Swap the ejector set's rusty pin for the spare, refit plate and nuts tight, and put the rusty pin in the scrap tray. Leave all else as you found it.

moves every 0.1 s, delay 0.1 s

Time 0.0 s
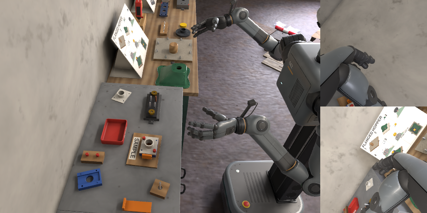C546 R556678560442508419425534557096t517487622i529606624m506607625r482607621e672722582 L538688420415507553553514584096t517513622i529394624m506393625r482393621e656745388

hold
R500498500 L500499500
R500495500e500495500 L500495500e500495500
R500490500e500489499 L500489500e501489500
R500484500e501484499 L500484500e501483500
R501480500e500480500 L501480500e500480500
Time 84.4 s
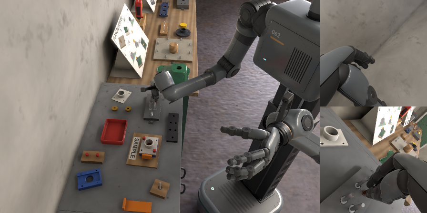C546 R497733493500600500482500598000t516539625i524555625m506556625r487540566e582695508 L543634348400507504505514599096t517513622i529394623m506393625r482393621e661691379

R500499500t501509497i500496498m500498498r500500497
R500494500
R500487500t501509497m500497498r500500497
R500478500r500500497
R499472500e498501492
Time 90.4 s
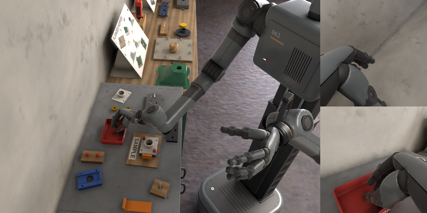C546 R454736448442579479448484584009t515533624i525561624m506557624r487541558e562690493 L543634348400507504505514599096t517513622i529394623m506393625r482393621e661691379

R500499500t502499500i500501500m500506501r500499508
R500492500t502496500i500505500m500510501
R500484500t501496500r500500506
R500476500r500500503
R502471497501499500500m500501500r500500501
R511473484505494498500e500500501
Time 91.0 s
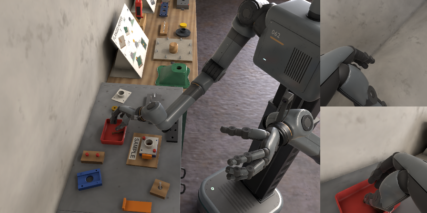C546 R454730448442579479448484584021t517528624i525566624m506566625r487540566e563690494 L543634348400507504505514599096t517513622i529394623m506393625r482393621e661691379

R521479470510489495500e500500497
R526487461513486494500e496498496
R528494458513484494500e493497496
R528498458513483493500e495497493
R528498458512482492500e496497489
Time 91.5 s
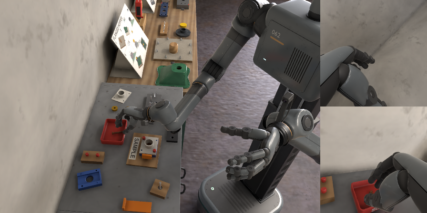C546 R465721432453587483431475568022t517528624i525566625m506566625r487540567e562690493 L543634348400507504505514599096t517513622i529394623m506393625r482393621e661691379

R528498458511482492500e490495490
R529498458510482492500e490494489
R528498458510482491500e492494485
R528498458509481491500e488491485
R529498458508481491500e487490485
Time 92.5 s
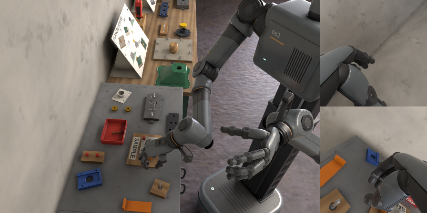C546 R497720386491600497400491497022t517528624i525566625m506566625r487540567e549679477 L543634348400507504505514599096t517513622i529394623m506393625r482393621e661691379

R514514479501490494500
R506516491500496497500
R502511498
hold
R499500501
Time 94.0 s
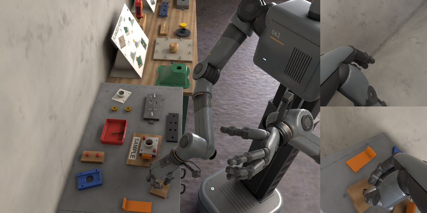C546 R505734378500600500402500481018t517530624i525564625m506564625r487540567e549677471 L543634348400507504505514599096t517513622i529394623m506393625r482393621e661691379

hold
Rt500506500i500496500m500495500
hold
Ri500495500m500495500
Rt500505500i500495500m500495500
Rt500505500i500495500m500495500
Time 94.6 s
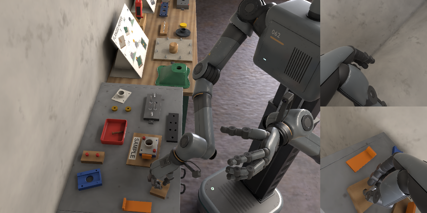C546 R505734378500600500402500481009t517535624i525560625m506559625r487540567e549677471 L543634348400507504505514599096t517513622i529394623m506393625r482393621e661691379

Rt500505500i500495500m500495500
Rt500505500i500495500m500495500
Rt500502499i500499499m500499499
Rt501506497i500498498m500498498r500500498
Rt501507497m500498498r500500497
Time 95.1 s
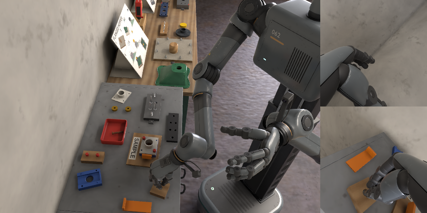C546 R505733378500600500402500481000t517539624i524555625m506554625r487540567e549677471 L543634348400507504505514599096t517513622i529394623m506393625r482393621e661691379

Rt501507498i500497499m500497499r500500497
Rm500497499r500500497
R500497500r500500497
R500493500r500500497
R500488500
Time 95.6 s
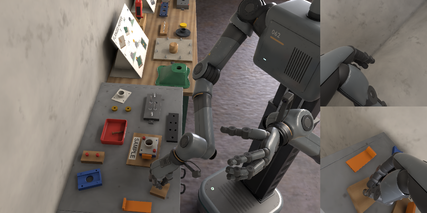C546 R505733378500600500402500481000t517541623i524556624m506554624r487540562e549677471 L543634348400507504505514599096t517513622i529394623m506393625r482393621e661691379

R500483500r500501497
R500482501
R500483501
R500487500
hold
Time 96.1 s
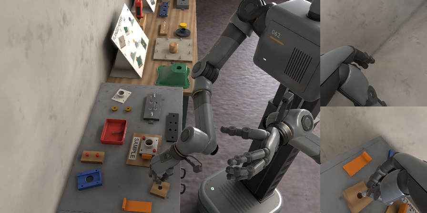C546 R505725378500600500402500481000t517541623i524556624m506554624r487541559e548676472 L543634348400507504505514599096t517513622i529394623m506393625r482393621e661691379

hold
R500500500
hold
R500494501
R500484504500501501500e494497503
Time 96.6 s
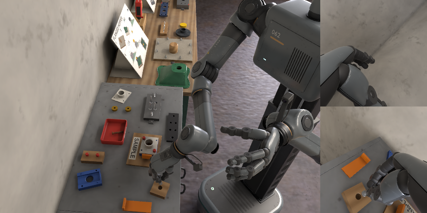C546 R505723378500600500402500481000t517541623i524556624m506554624r487541559e548676472 L543634348400507504505514599096t517513622i529394623m506393625r482393621e661691379

R499481515500506501500
R497486532500513500500
R496492546501518499500
R496496552500519500500
R497499553500520500500
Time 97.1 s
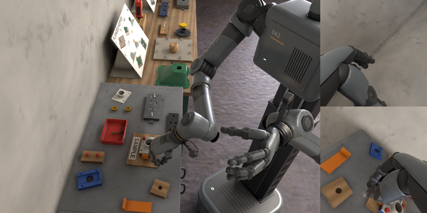C546 R503716393500600500400500501000t517541623i524556624m506554624r487541559e547678480 L543634348400507504505514599096t517513622i529394623m506393625r482393621e661691379

R497501554501521500500e507510529
R496501553501521500500e507508528
R496501553501521500500e509508526
R496501553501521500500
R496500553501521500500
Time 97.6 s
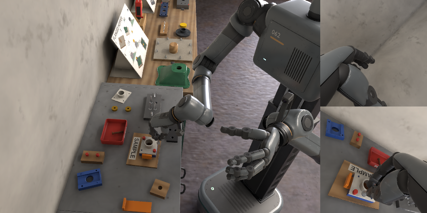C546 R502716422499600499408500539000t517541623i524556624m506554624r487541559e552684496 L543634348400507504505514599096t517513622i529394623m506393625r482393621e661691379

R496500553501521500500
R496500553501521500500
R496500552500520500500e531514509
R496500552500520500500e545520495
R498502553501521499500e544517489
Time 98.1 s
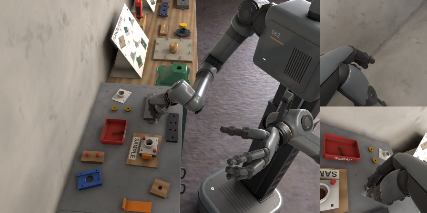C546 R499716450499600499429501570000t517541623i524556624m506554624r487541559e562689507 L543634349400507504505514599096t517513622i529394623m506393625r482393621e661691379

R498502554502521500500e534511489
R497501554502521500500e526507491
R496501554501521500500e520504491
R496502553501521500500e514502493
R497505552501520500500e508501496
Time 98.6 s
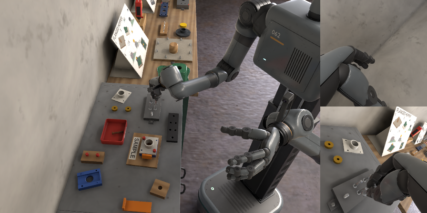C546 R497716479500600499461501592000t517541623i524556624m506554624r487541559e580695501 L543634348400507504505514599096t517513622i529394623m506393625r482393621e661691379

R498512541501516500500e506501498
R499523523501509500500
R500526508
R500521501500501500500
R500515499
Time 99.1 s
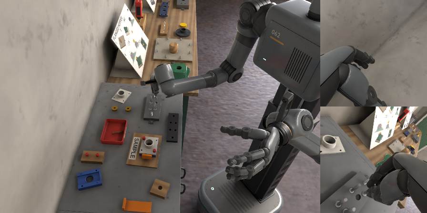C546 R497725494500600500480500598000t517541623i524556624m506554624r487541559e584696501 L543634348400507504505514599096t517513622i529394623m506393625r482393621e661691379

R500513500
R500509500
R500504500
hold
hold
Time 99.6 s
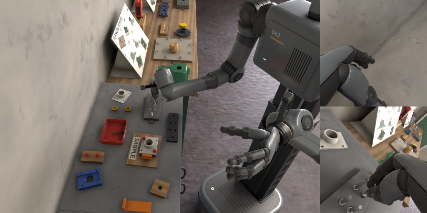C546 R497730494500600500480500598000t517541623i524556624m506554624r487541559e585696500 L543634348400507504505514599096t517513622i529394623m506393625r482393621e661691379

hold
R499501499
R499502498
R499502499
R500503501
R501503502
R502503502
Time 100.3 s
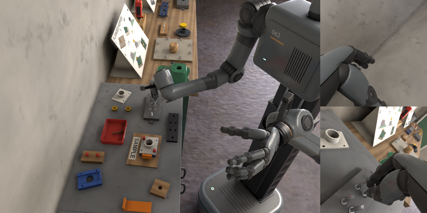C546 R496731493500600500480500598000t517541623i524556624m506554624r487541559e585696500 L543634348400507504505514599096t517513622i529394623m506393625r482393621e661691379

R501503501
hold
R500502500
R500502499
R500503499
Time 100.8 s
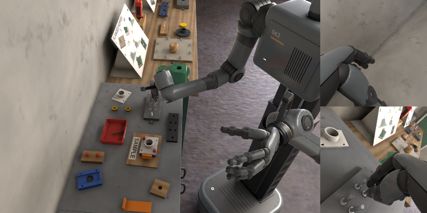C546 R496733494500600500480500598000t517541623i524556624m506554624r487541559e585696500 L543634348400507504505514599096t517513622i529394623m506393625r482393621e661691379

R500502500
R500502500
R500500500
hold
hold
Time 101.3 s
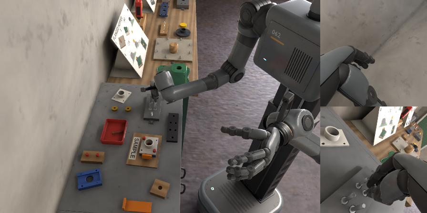C546 R497733493500600500480500598000t517541623i524555624m506554624r487541559e585696500 L543634348400507504505514599096t517513622i529394623m506393625r482393621e661691379

hold
hold
hold
Rt500499499i500502500m500499500
Rm500499500
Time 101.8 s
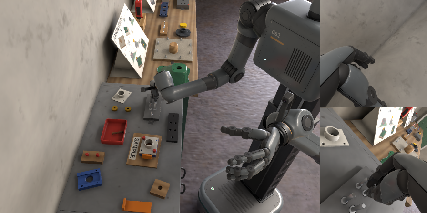C546 R497733493500600500480500598000t517541623i524555624m506554624r487541559e585696500 L543634348400507504505514599096t517513622i529394623m506393625r482393621e661691379

Rm500499500
Rt499498500i500502500
Rt499496500
Rt499495501
Rt499494501i500502500m500501500
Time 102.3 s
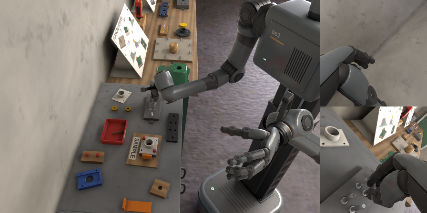C546 R496733494500600500480500598002t516537623i525558624m506553624r487541559e585696500 L543634348400507504505514599096t517513622i529394623m506393625r482393621e661691379

Rm500501500
hold
Ri500502500
Rt500499500
hold
R500499500t501500500m500508500r500499508
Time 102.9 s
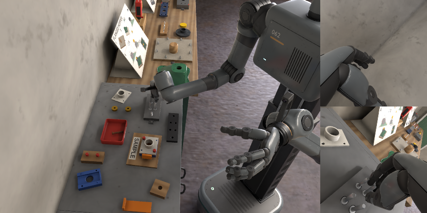C546 R496733494500600500480500598009t515532624i525561624m506554624r487541559e585696500 L543634348400507504505514599096t517513622i529394623m506393625r482393621e661691379

R500493500t501497500i500504500m500511500
R500487500r500500506
R500483500t501498500r500500502
R500483500
R500489500
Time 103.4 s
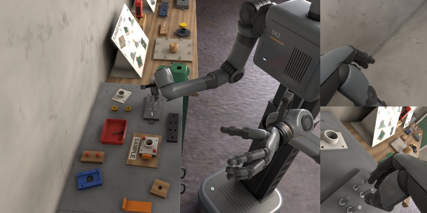C546 R496728493500600500480500598019t516529624i525565624m506564624r487540566e585696500 L543634348400507504505514599096t517513622i529394623m506393625r482393621e661691379

hold
hold
hold
R503497495500494500500t500495500i500505500m500506500
R507494488500488500500t500489500i501510500m500511500
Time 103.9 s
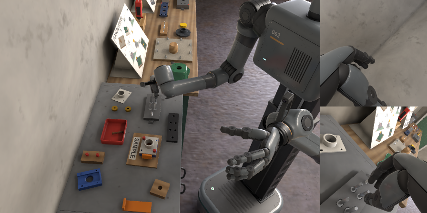C546 R497726493500600500479500598020t517529624i525566624m506565624r487540566e584696500 L543634348400507504505514599096t517513622i529394623m506393625r482393621e661691379

R512495481500480500500t500484500i501515500m500516500
R515498475500474500500t500485500i501514500m500514500
R517499472500471500500e518498524
R517499471500470500500e510495535
R517501471500469500500e508494533
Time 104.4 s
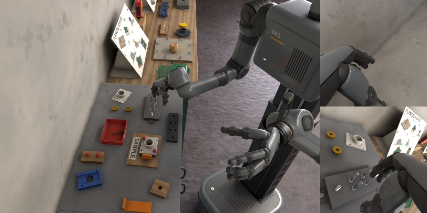C546 R504724481500600501439499580056t517511624i527583624m506583624r487540566e592696507 L543634348400507504505514599096t517513622i529394623m506393625r482393621e661691379

R518501471499469500500e513495522
R518500470499470500500e512495518
R518500469500470500500e506494519
R517501470500469499500e501493521
R516505473499471499500e499493520
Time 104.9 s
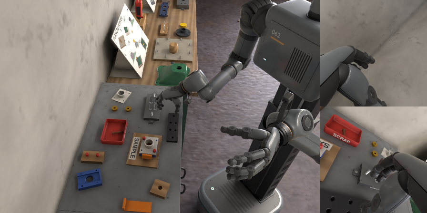C546 R514724464499600501406499533058t517510624i527584624m506584624r487540566e597693521 L543634348400507504505514599096t517513622i529394623m506393625r482393621e661691379

R511519481499480500500e500495515
R506533490500489500500e501496509
R502533496
R500524499499499500500
R500512500
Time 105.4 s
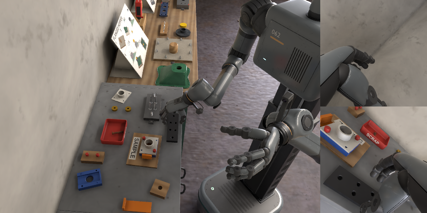C546 R518736457500600501400499507058t517510624i527584624m506584624r487540566e597690527 L543634348400507504505514599096t517513622i529394623m506393625r482393621e661691379

hold
hold
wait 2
R499502500
R499505499
R500505499
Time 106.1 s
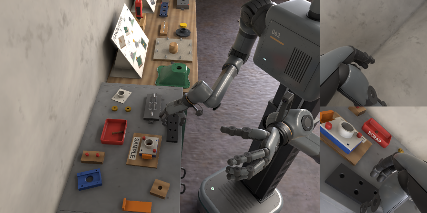C546 R518738457499600500400499507058t517510624i527584624m506584624r487540566e598690527 L543634348400507504505514599096t517513622i529394623m506393625r482393621e661691379

R500505500
R500506500
R500506500
R500505500
R500505500
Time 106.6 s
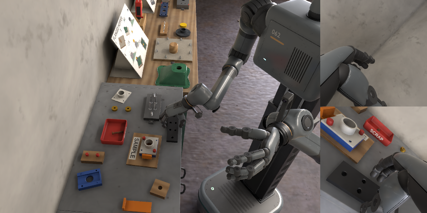C546 R518742457499600500400499507058t517510624i527584624m506584624r487540566e598690527 L543634348400507504505514599096t517513622i529394623m506393625r482393621e661691379

R500505500
R500505500
R500505500
R500500500
hold
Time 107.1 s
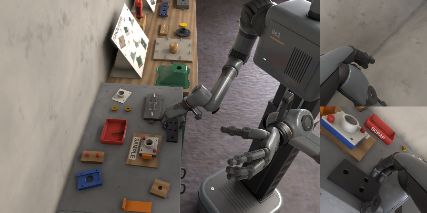C546 R517744457499600500400499507058t516509624i527584624m506584624r487540566e598690526 L543634348400507504505514599096t517513622i529394623m506393625r482393621e661691379

hold
hold
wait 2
Rt500501499i500499500
Rt500506500i499494500m500495500
hold
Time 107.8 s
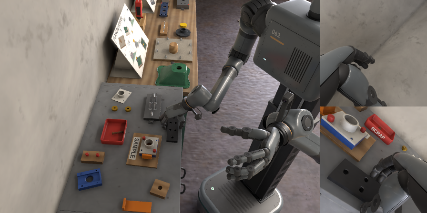C546 R518744457499600500400499507057t517510623i527583624m506584624r487540566e598690526 L543634348400507504505514599096t517513622i529394623m506393625r482393621e661691379

Rt500505500i500495500m500495500
Rt500504500i500495500m500495500
Rt500499500m500495500
Rt500501500i500500501m500499500
Rt501512499i500496500m500496499r500500499
Rt502525496i499491499m500492498r500500497
Rt502531493i499486497m500488496
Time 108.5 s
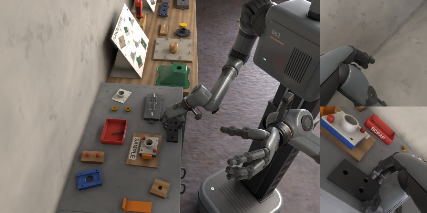C546 R517744457499600500400499507047t517513624i526577625m506577625r487540566e598690526 L543634348400507504505514599096t517513622i529394623m506393625r482393621e661691379

Rt502528493m500487496r500500497
Rt502530493i499483497m500484496r500500497
Rm500485496r500500497
Ri499484497r500500497
hold
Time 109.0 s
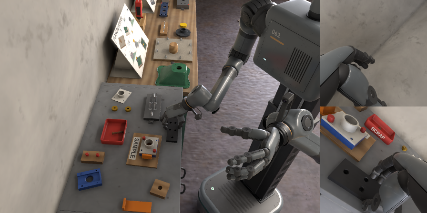C546 R518744457499600500400499507044t516516624i526576625m506576624r487540561e598690526 L543634348400507504505514599096t517513622i529394623m506393625r482393621e661691379

R501497500r500501497
R501492500
R500486500
R499483500t504530493r500501499
R500481500
